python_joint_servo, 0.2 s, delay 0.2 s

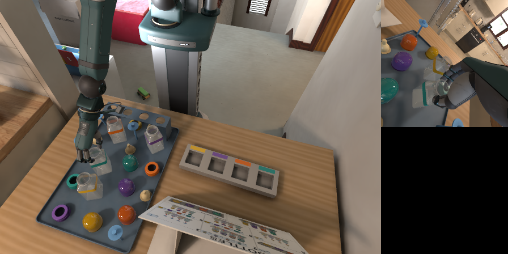R joints 9 45 102 -4 -4, 660 -86 121, 0 -4 -100, 99 -11 0, 37, tips 15 20 124, 21 72 125, 4 72 125. Torso joints 708. Base. Camera 983 313 812, -59 -12 -80, -23 97 2
arm.servo_j([0.164, 0.787, 1.773, -0.067, -0.069])
arm.gripper.move(0.037)
arm.move_thumb(0.015, 0.020, 0.124)
arm.move_index(0.021, 0.072, 0.125)
arm.move_middle(0.004, 0.072, 0.125)
torso.move(0.708)
base.move(0.000, 0.000, 0.000)

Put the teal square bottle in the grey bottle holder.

arm.servo_j([0.170, 0.786, 1.777, -0.067, 0.024])
arm.gripper.move(0.038)
arm.move_thumb(0.015, 0.019, 0.124)
arm.move_index(0.021, 0.073, 0.125)
arm.move_middle(0.004, 0.073, 0.125)
